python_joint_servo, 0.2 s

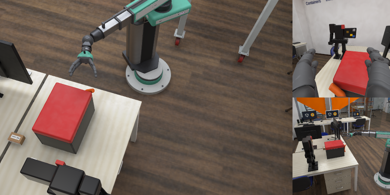R joints 76 86 114 89 -46 0, 430 -781 393, 87 -50 -1, -50 -87 1, 126, tips 18 -74 147, 18 74 147, -18 74 146, -18 -74 147. Torso joints 815. Camera 1408 -1009 1870, -39 29 -87, 48 87 7
arm.servo_j([1.323, 0.086, 0.114, 1.560, -0.804, 0.002])
arm.gripper.move(0.126)
arm.move_thumb(0.018, -0.074, 0.147)
arm.move_index(0.018, 0.074, 0.147)
arm.move_middle(-0.018, 0.074, 0.146)
arm.move_ring(-0.018, -0.074, 0.147)
torso.move(0.815)

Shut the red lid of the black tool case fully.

finish()
